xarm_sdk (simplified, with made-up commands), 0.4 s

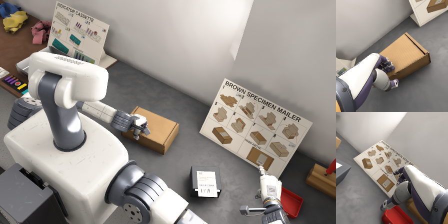R 518 -444 128, 55 27 -79, 71 35 61, 71, tips 15 -12 123, 15 105 124, 6 43 74, -10 40 66, -21 39 61. L 446 97 87, 3 0 -100, -99 -15 -3, 31, tips 15 -24 124, 21 -70 125, 4 -71 125, -12 -71 121, -27 -73 109. Base. Camera -203 -427 1134, 59 35 -73, 57 -82 6
right.set_servo_cartesian([518.0, -443.9, 128.2, 142.4, -0.2, 116.4])
right.set_gripper_position(629)
right.move_thumb(14.9, -11.8, 123.1)
right.move_index(15.5, 105.0, 123.8)
right.move_middle(6.2, 43.4, 74.4)
right.move_ring(-9.7, 40.1, 66.2)
right.move_little(-20.8, 38.5, 61.2)
left.set_servo_cartesian([446.4, 97.5, 87.5, -178.1, -0.4, -81.5])
left.set_gripper_position(279)
left.move_thumb(15.4, -23.8, 123.9)
left.move_index(21.0, -69.8, 125.3)
left.move_middle(3.6, -70.8, 125.3)
left.move_ring(-12.2, -70.8, 121.4)
left.move_little(-27.0, -73.1, 109.2)
base.move(0.0, 0.0, 0.0)

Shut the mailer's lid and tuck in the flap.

right.set_servo_cartesian([489.6, -424.4, 120.8, 137.6, -0.5, 118.4])
right.set_gripper_position(393)
right.move_thumb(15.0, 6.2, 120.1)
right.move_index(15.4, 82.8, 114.1)
right.move_middle(6.2, 43.2, 75.0)
right.move_ring(-9.7, 39.9, 66.1)
right.move_little(-21.3, 38.8, 59.7)
left.set_servo_cartesian([442.8, 96.8, 87.1, -180.1, 0.1, -81.9])
left.set_gripper_position(286)
left.move_thumb(15.5, -23.7, 123.9)
left.move_index(21.2, -70.7, 125.4)
left.move_middle(4.0, -71.2, 126.5)
left.move_ring(-12.2, -71.4, 121.4)
left.move_little(-27.1, -72.9, 109.2)
base.move(0.0, -0.1, 0.0)
